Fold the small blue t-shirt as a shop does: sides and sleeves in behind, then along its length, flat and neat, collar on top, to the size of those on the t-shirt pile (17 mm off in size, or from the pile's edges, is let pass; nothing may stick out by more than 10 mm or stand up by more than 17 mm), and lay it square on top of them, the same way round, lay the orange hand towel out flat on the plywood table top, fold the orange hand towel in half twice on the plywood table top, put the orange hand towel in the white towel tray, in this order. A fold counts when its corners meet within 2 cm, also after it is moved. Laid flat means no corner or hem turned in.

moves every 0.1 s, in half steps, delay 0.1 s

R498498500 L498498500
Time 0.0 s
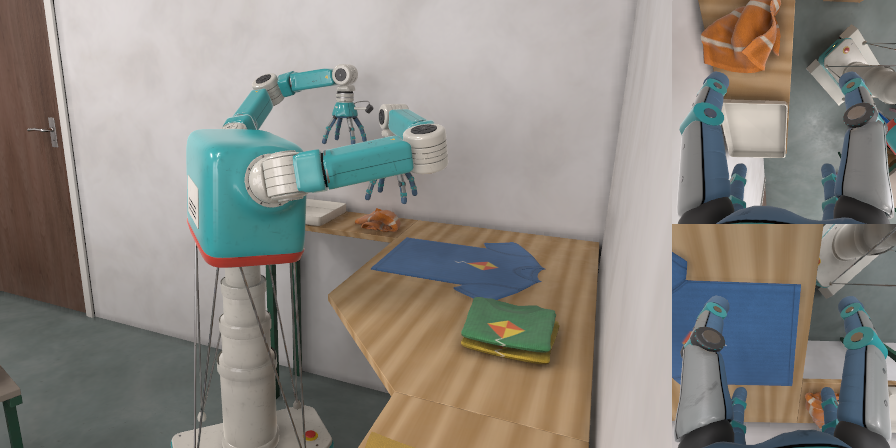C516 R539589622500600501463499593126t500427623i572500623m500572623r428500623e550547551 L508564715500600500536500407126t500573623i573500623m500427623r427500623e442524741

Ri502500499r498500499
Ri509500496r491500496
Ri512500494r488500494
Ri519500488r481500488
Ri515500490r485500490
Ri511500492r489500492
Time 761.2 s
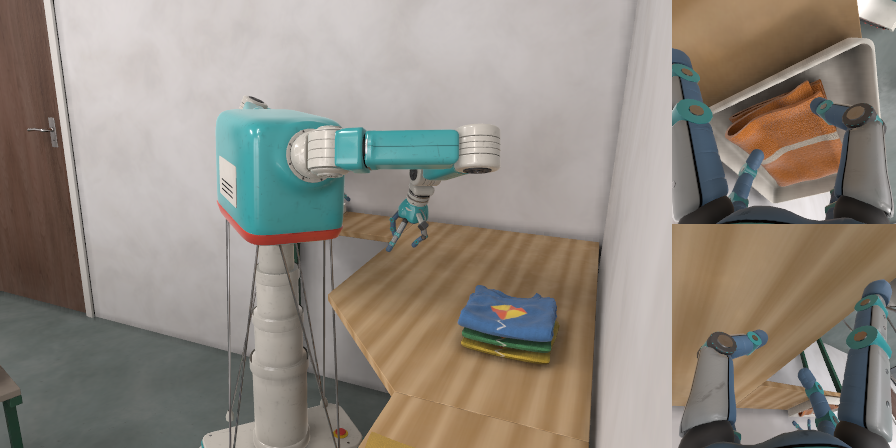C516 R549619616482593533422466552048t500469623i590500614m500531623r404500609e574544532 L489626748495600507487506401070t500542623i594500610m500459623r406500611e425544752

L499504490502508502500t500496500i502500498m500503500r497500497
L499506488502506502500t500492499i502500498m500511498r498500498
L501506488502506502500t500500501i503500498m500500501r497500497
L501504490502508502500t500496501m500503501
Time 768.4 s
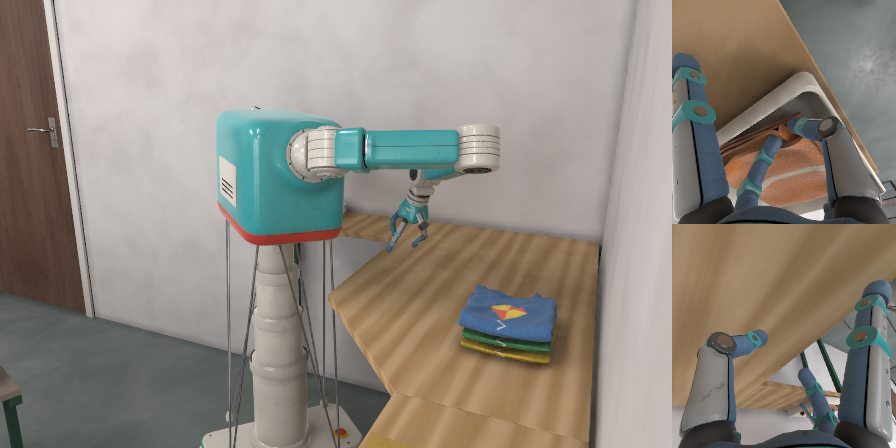C516 R549619616482593533422466552048t500469623i590500614m500531623r404500609e574544532 L485635736490599513469509406019t500516623i594500611m500484623r410500614e428552753

L500476498t500503500i502500498m500497500
L502470504t500503500i502500498m500497500r497500497
L503466512t500504500i502500498m500496500r497500497
L507464520t500504500i502500498m500496500r497500497
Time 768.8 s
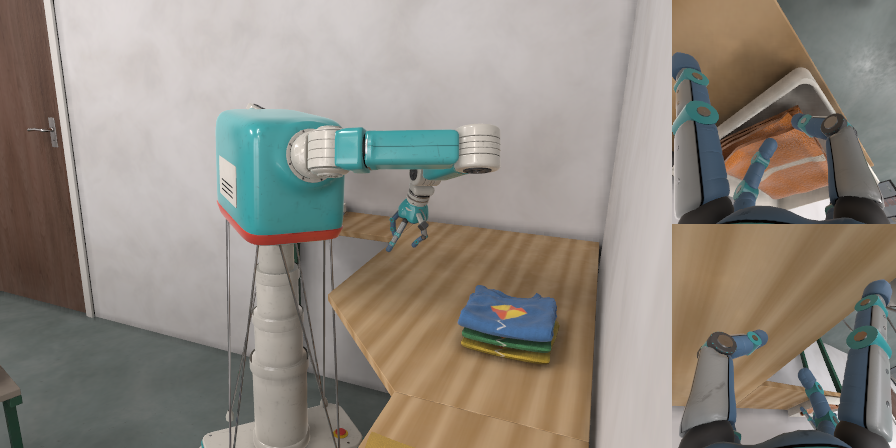C516 R549619616482593533422466552048t500469623i590500614m500531623r404500609e574544532 L485631736490599513469509406026t500520623i592500612m500480623r407500611e428549753

L510464531i502500498
L510466537t500504500i502500498m500495500
L510472539
L508480533t500504500m500495500
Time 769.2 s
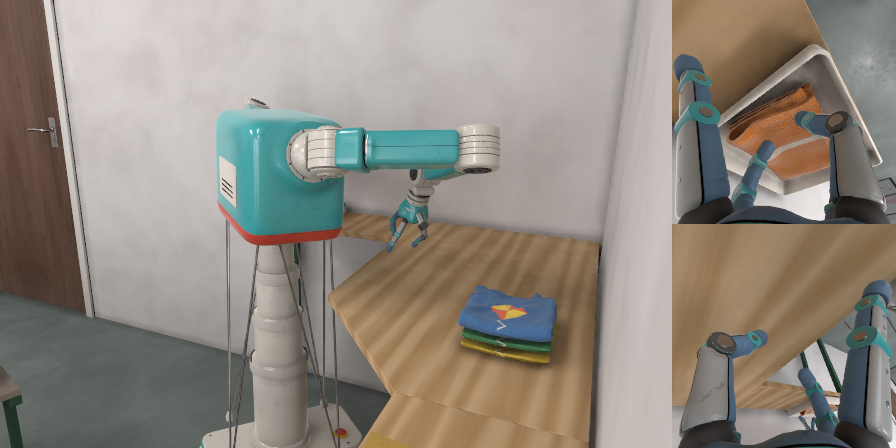C516 R549619616482593533422466552048t500469623i590500614m500531623r404500609e574544532 L488623743490599513469509406036t500525623i590500614m500475623r407500612e427544752

L505486524t500503500i504500497m500497500
L501490514
hold
Li503500497
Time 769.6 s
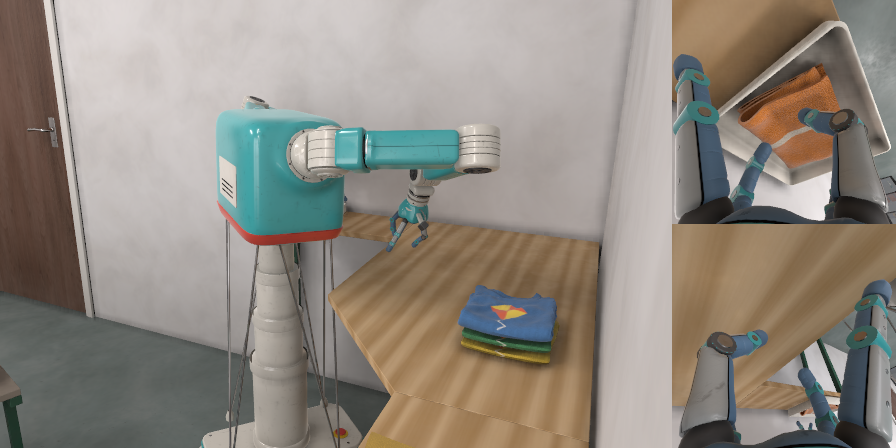C516 R549619616482593533422466552048t500469623i590500614m500531623r404500609e574544532 L489621748490599513469509406043t500528623i592500612m500472623r407500612e426543752

Li503500497
L496498496t500502500i503500497m500498500
L485496485
L472492472t500504500m500496500
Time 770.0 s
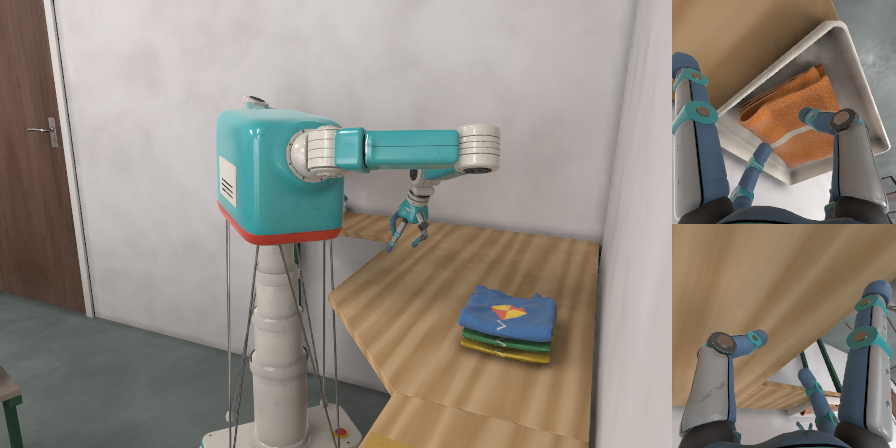C516 R549619616482593533422466552048t500469623i590500614m500531623r404500609e574544532 L488621747490599513468509406046t500530623i593500611m500471623r407500612e426542752

L454486455t500505500m500495500
L441482443t500503500m500496500
L433482438t500506500m500494500
L439484442
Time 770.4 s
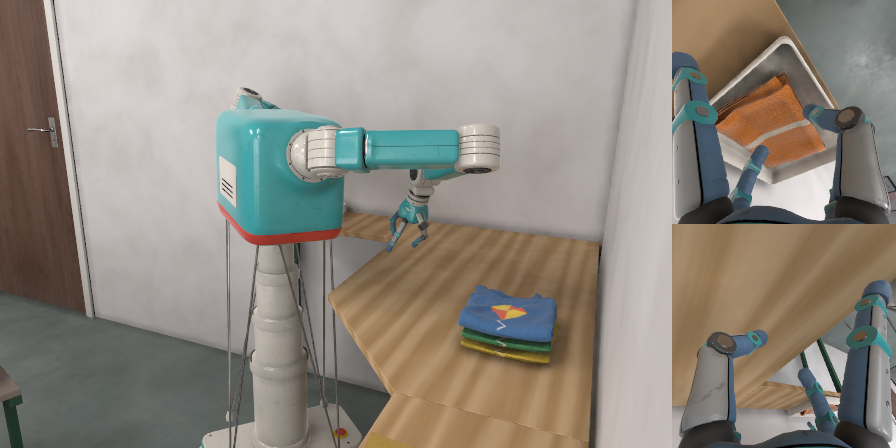C516 R549619616482593533422466552048t500469623i590500614m500531623r404500609e574544532 L476618735490599513469510406055t500534623i593500611m500466623r407500612e419533748

L462490464
L487496487
L498498498
hold
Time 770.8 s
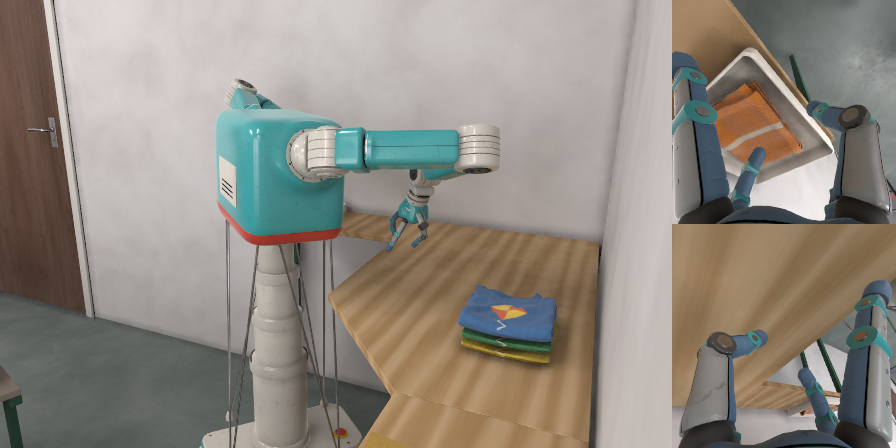C516 R549619616482593533422466552048t500469623i590500614m500531623r404500609e574544532 L471617731490599513469509405062t500538623i593500611m500463623r407500611e417529746

hold
L500498500500502500500e494508504
Le494512504
hold
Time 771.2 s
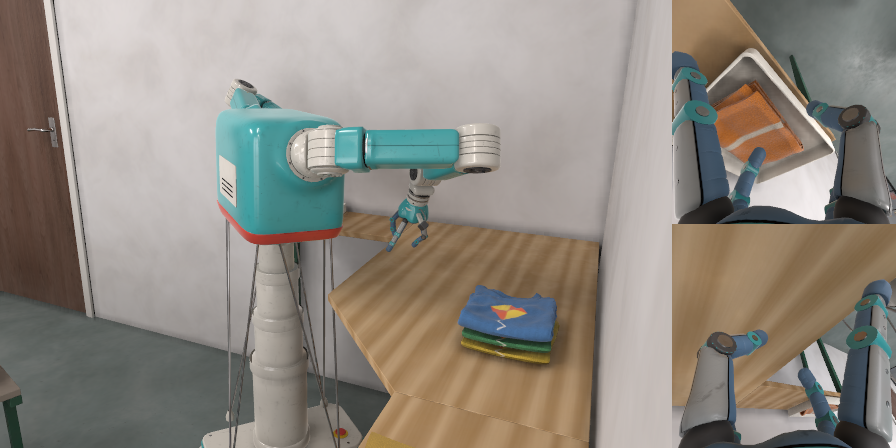C516 R549619616482593533422466552048t500469623i590500614m500531623r404500609e574544532 L471617731490599513468509406062t500538623i593500611m500463623r407500611e416530747

Le494514502
Le492516502
Le486524503
Le486532503
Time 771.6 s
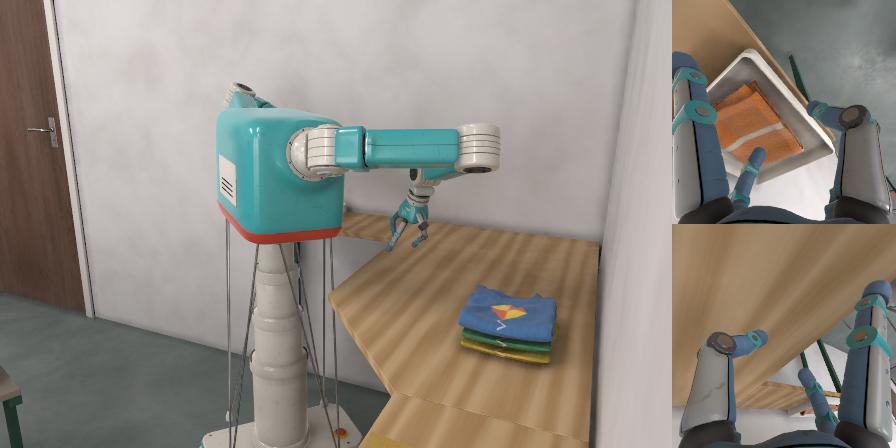C516 R549619616482593533422466552048t500469623i590500614m500531623r404500609e574544532 L471617731490599513468509406062t500538623i593500611m500462623r407500611e415533747

Lt500501500m500498500e482544503
L489496489t500502500e486518497
L475492477e486484491
L477490479e492476492
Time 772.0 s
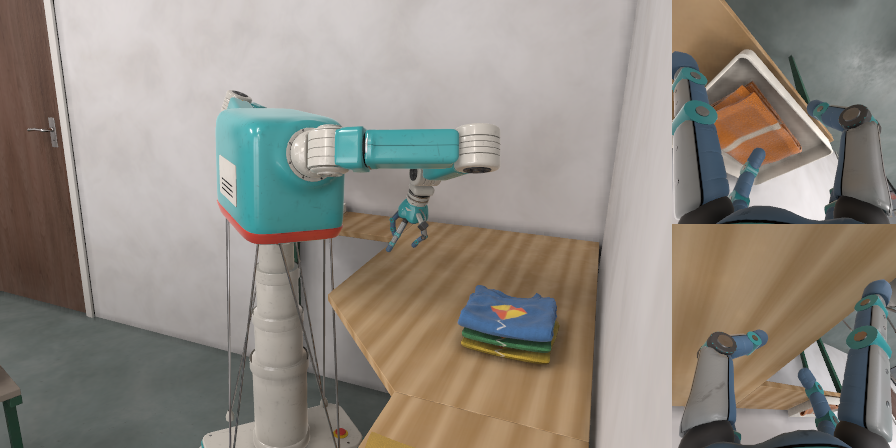C516 R549619616482593533422466552048t500469623i590500614m500531623r404500609e574544532 L470617729490599513468509406065t500539623i593500611m500461623r407500611e412538747

L489494489
hold
hold
R500492500t500499500m500501500 L508494494t500501500m500498500e540436494
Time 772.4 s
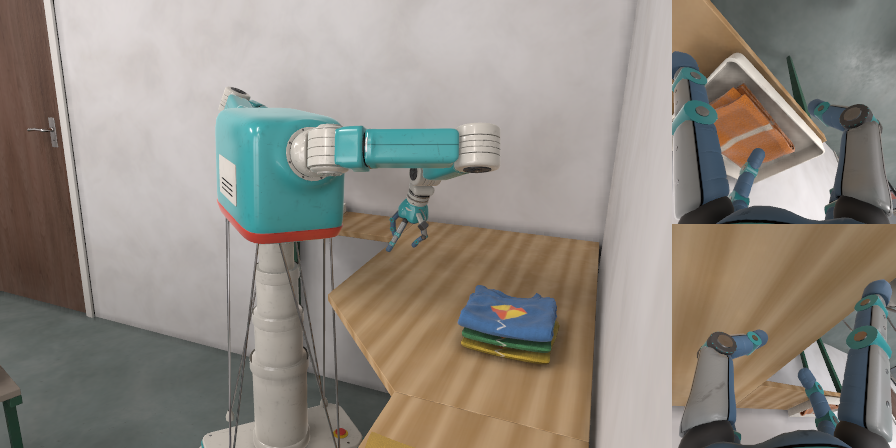C516 R549619616482593533422466552048t500469623i590500614m500531623r404500609e574544532 L467616727490599513468509406066t500540623i593500611m500461623r407500611e411535746

R500488500t500496500m500504500 L517490489t500504500m500496500e581384485
R502484502t500493500m500507500 L527482482t500505500m500494500e591390477
R502478504t500497500m500503500 L533480476t500503500m500496500e579422476
R502476506t500492500m500508500 L534480474t500506500m500493500e567450480
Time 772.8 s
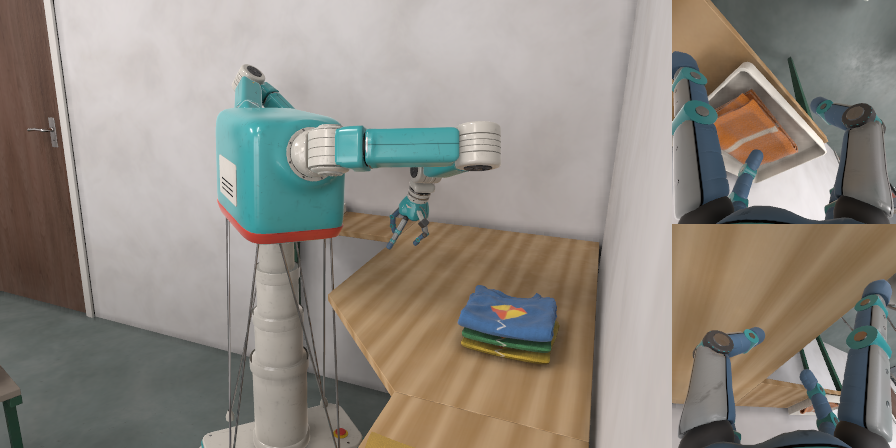C516 R549617616482593533422466552057t500465623i590500614m500535623r404500609e574543532 L472613725490599513468510406073t500543623i593500611m500457623r407500611e424517743

R502476504t500497500m500504500 L536480474t500504500m500496500e555464483
R502476504t500490500m500511500 L538478474t500508500m500492500e549468483
R500478504t500497500m500503500 L535478476t500504500m500496500e541480486
R500478504t500490500m500510500 L535478476t500508500m500492500e533492492
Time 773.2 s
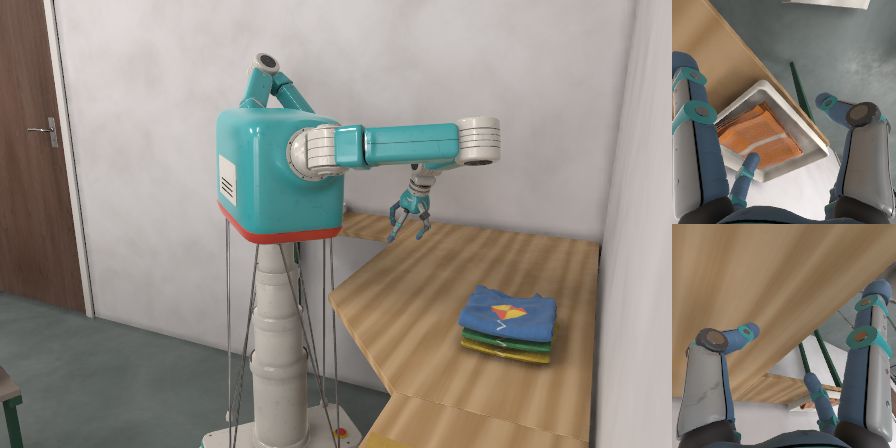C516 R550612617482593533422466552073t500457624i590500614m500543623r404500609e574540532 L481609719490599513468510406088t500551623i593500611m500450623r407500611e440507738

R502476504t500497500m500503500 L536480474t500503500m500496500e530494496
R502476504t500489500m500511500 L536480474t500508500m500492500e533490492
R502476504t500496500m500504500 L536478474t500503500m500497500e533490490
R500478504t500489500m500511500 L536478474t500508500m500491500e526496495
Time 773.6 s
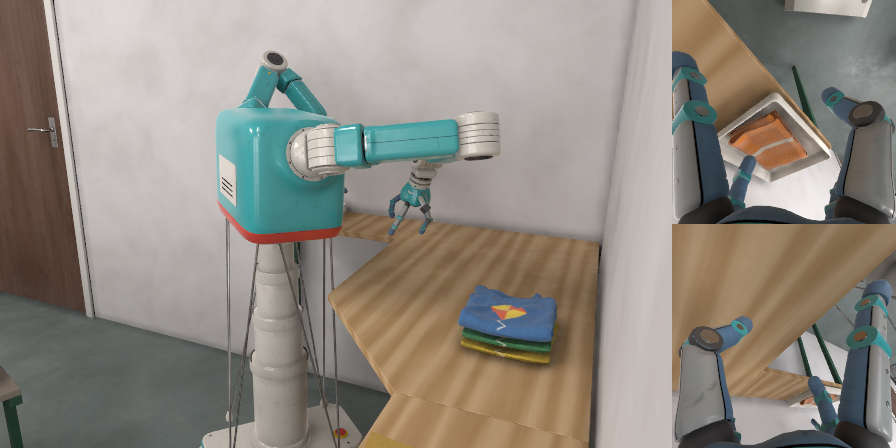C516 R550607618482593532422466552089t500448624i590500614m500551624r404500609e573537533 L489605713490599513469509406101t500558623i594500611m500443624r407500611e447506736

R502478504t500497499m500504499 L533478476t500502500m500497500e526502495
R502478504t500490499m500511499 L533478476t500509500i503500497m500491500
R502476504t500497500m500503500 L536478474t500503500m500498500
R502476504t500490500m500510500 L536478474t500508500m500491499
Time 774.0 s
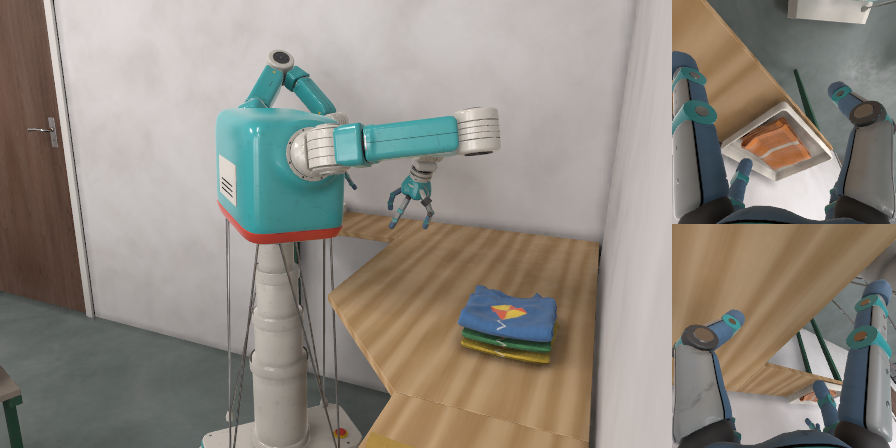C516 R551603619482593532422466552106t500440623i590500614m500559623r404500609e573535533 L496600708490599513469510406116t500565624i594500611m500436624r407500611e454504733

R502478504t500497500m500501500 L533480476t500502500m500497500e527498489
R500482504t500493500m500508500 L527484482498500498500t500507500m500492500r497500497e518504497
R500486504t500493500m500510500 L519488487m500495500e512502497
Rt500492500 L508492492e508500496
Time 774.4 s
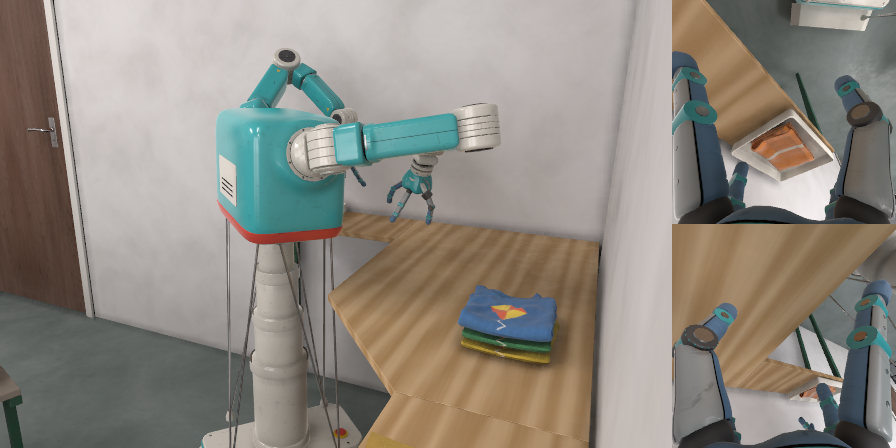C516 R551599620482593532422466552118t500434623i590500614m500565623r404500609e573534533 L502597704490599513469509405126t500570624i593500611m500429624r407500611e458504731

R498496500 L502496496e504502500
hold
hold
hold
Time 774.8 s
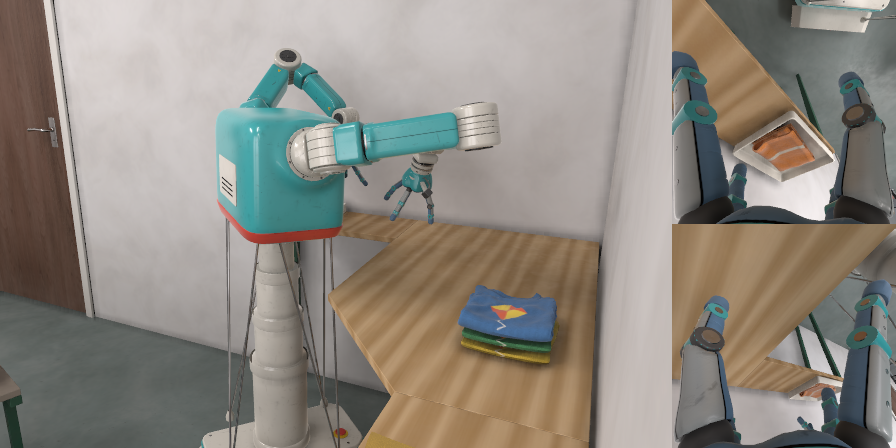C516 R551599620482593532422466552126t500427623i590500614m500573623r404500609e573533533 L503597704490599513469509405126t500573624i593500611m500427623r407500611e459504731

hold
hold
hold
hold
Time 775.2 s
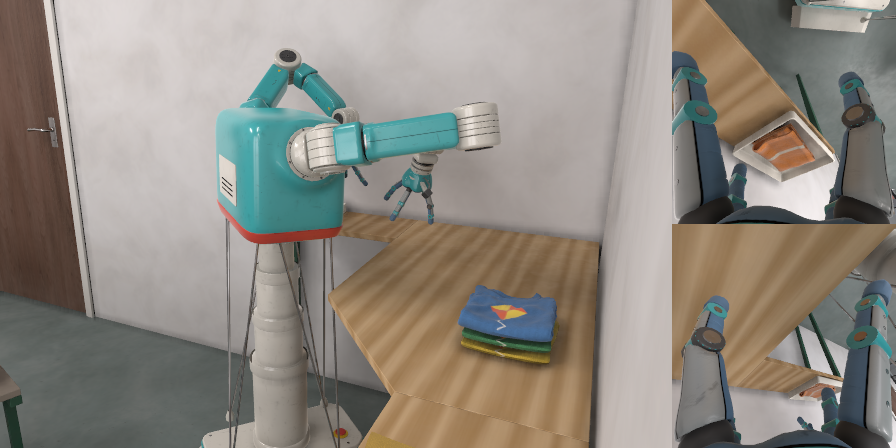C516 R551599620482593532422466552126t500427623i590500614m500573623r404500609e573533533 L503597704490599513469509405126t500573624i593500611m500427623r407500611e459504731

hold
hold
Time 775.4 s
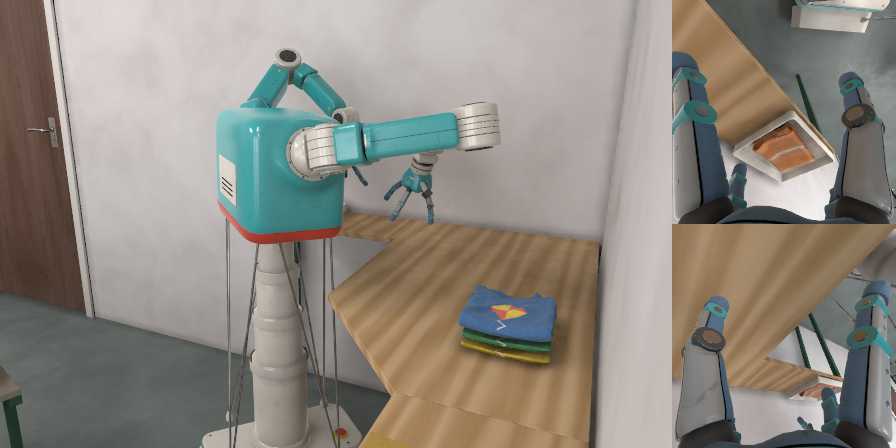C516 R551599620482593532422466552126t500427623i590500614m500573623r404500609e573533533 L503597703490599513469509405126t500573624i593500611m500427623r407500611e459504731

hold
hold
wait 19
Ri504500497
done
